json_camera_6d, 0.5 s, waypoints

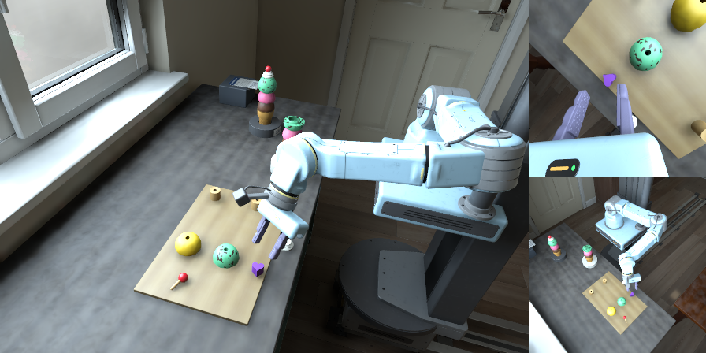R -11 130 753, -43 87 25, -64 -49 59, 42. Camera 1398, 6 -80 -60
{"arm": {"position": [-0.011, 0.130, 0.753], "rotation": [-0.634, -0.092, -0.767, -0.643, -0.488, 0.590], "gripper": 0.042}}

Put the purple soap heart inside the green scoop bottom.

{"arm": {"position": [-0.022, 0.173, 0.767], "rotation": [-0.634, -0.092, -0.767, -0.643, -0.488, 0.590], "gripper": 0.030}}
